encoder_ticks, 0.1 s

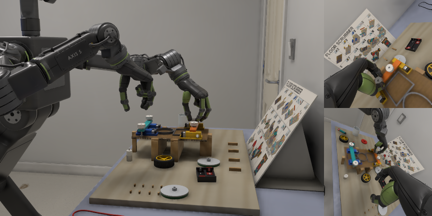R joints 68 59 -48 115 85 -79 6, 452 -208 1044, -1 0 -100, 71 70 -1, 42, tips 15 18 124, 24 76 125, 6 75 125, -10 40 66, -22 39 59. L joints 80 20 -76 81 53 -71 45, 605 21 965, 0 -1 -100, -96 29 0, 17, tips 18 -30 124, 23 -57 124, 4 -66 126, -10 -43 55, -22 -42 50. Torso joints 411. Base. Camera 699 -1193 1221, -17 97 -18, 99 17 -1
2819,2724,1507,3359,3020,1150,2120,42,15,18,124,24,76,125,6,75,125,-10,40,66,-22,39,59,2955,2271,1188,2969,2656,1236,2556,17,18,-30,124,23,-57,124,4,-66,126,-10,-43,55,-22,-42,50,411,0,0,2048

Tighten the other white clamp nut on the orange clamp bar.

2819,2725,1507,3359,3020,1150,2120,42,15,18,124,24,76,125,7,76,126,-10,40,66,-21,39,59,2966,2271,1196,2969,2667,1224,2549,45,15,-15,124,24,-77,125,5,-78,126,-10,-42,59,-22,-41,54,411,0,0,2048
